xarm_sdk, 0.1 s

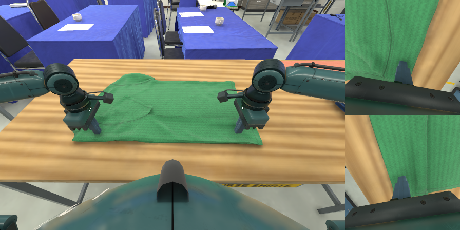R 389 -227 837, -2 -2 -100, 100 1 -2, 0. L 396 268 823, -1 -1 -100, -100 0 1, 0. Base. Head 0 48. Camera 108 0 1224, 67 0 -74, 0 -100 0
right.set_servo_cartesian([388.8, -226.8, 836.9, -179.1, 1.2, 90.5])
right.set_gripper_position(0)
left.set_servo_cartesian([395.6, 267.9, 823.3, 179.7, -0.4, -90.2])
left.set_gripper_position(0)
base.move(0.0, 0.0, 0.0)
head.move(0.0, 48.1)

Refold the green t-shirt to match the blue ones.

left.set_servo_cartesian([395.6, 267.9, 820.3, 179.7, -0.4, -90.2])
base.move(0.2, 0.0, 0.0)
